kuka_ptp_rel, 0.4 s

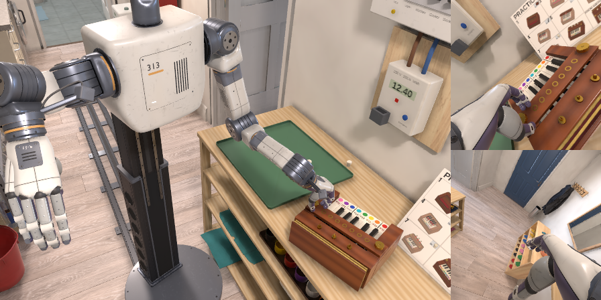R joints 116 95 -83 132 -101 95 -127, 391 -410 577, 0 0 -100, 94 -34 0, 96, tips 15 -12 123, 21 106 124, 4 106 125, -13 107 122, -28 104 102. L joints 4 13 -12 99 -24 -98 83, 463 323 142, 0 0 -100, -25 -97 0, 31, tips 15 -24 125, 24 -69 125, 7 -70 125, -10 -40 64, -21 -39 59. Torso joints 912. Base. Camera 905 -492 1056, -59 53 -61, 66 75 0

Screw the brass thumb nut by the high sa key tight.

R: PTP_REL {A1 0.04, A2 -0.20, A3 0.05, A4 0.07, A5 0.03, A6 0.15, A7 0.21}
L: PTP_REL {A1 -4.89, A2 1.36, A3 2.91, A4 4.53, A5 0.76, A6 0.96, A7 -1.30}
L: GRIP(30.0)
L: SET_thumb({thumb_x 0.5, thumb_y -1.0, thumb_z -0.6})
L: SET_middle({middle_x 0.1, middle_y -1.3, middle_z 0.2})
L: SET_ring({ring_x 0.0, ring_y -0.1, ring_z 1.4})
SET_base({forward 0.1, left -0.1, turn_left -0.05})
